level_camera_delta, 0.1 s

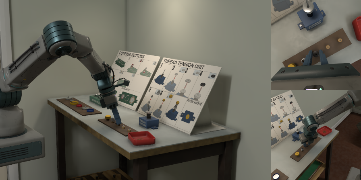R -71 439 1602, 32 95 4, 8 1 -100, 24. Camera 469, 0 19 98, 100 0 0

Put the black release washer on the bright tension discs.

R500500500500500500495
